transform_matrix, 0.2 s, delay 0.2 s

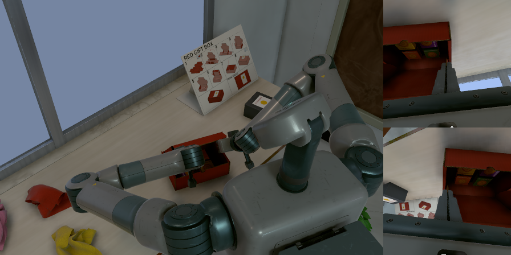R 577 -105 132, 67 -1 -74, 6 100 4, 2. L 576 97 130, 67 0 -74, -5 100 -4, 2. Base. Camera -373 414 1233, 68 -28 -68, -38 -93 0
right matrix: -0.736 0.058 0.675 0.577 0.071 0.997 -0.008 -0.105 -0.673 0.042 -0.738 0.132; gripper: 0.002
left matrix: -0.738 -0.049 0.673 0.576 -0.063 0.998 0.004 0.097 -0.672 -0.039 -0.740 0.130; gripper: 0.002
base: 0.000 0.000 0.000

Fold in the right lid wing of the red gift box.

right matrix: -0.705 0.057 0.707 0.573 0.074 0.997 -0.006 -0.105 -0.706 0.048 -0.707 0.125; gripper: 0.000
left matrix: -0.704 -0.047 0.709 0.573 -0.064 0.998 0.003 0.097 -0.708 -0.043 -0.705 0.125; gripper: 0.016
